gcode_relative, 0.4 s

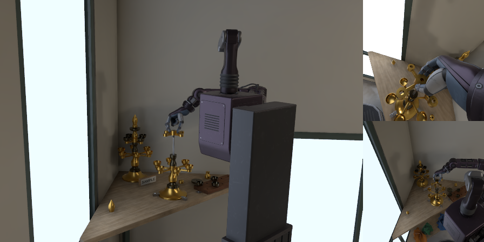R 459 -122 310, -20 31 -93, 84 55 0, 22, tips 13 22 104, 20 56 105, 5 57 105, -8 36 47, -18 35 43. Base. Camera -804 1033 704, 71 -68 -20, -69 -73 2

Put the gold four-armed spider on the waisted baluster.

G91 G1 X0.4 Y0.1 Z-26.9 A0.0 B0.0 C0.0 S7.2
